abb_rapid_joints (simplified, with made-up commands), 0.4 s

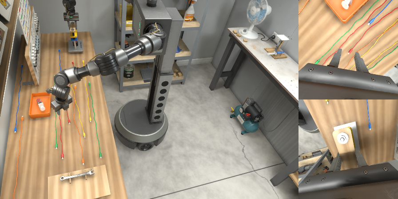R joints 108 37 -126 85 -67 16 47, 580 -368 1044, 0 0 -100, 100 0 0, 39. L joints 94 38 -126 56 -51 27 -117, 655 442 968, 13 -18 -98, -80 -60 0, 40. Torso joints 840. Base. Camera 466 1373 2050, -24 -64 -73, -97 22 12
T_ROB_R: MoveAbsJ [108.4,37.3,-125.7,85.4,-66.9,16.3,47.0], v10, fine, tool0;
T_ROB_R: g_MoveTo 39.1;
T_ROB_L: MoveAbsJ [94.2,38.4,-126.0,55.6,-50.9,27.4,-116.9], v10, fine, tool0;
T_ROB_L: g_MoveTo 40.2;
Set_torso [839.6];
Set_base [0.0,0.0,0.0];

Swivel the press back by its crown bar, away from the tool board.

T_ROB_R: MoveAbsJ [110.4,40.0,-126.7,86.1,-67.8,16.6,30.8], v80, fine, tool0;
T_ROB_R: g_MoveTo 28.0;
T_ROB_L: MoveAbsJ [94.3,39.1,-125.8,56.6,-50.7,26.9,-116.9], v10, fine, tool0;
Set_base [-0.1,0.0,0.0];
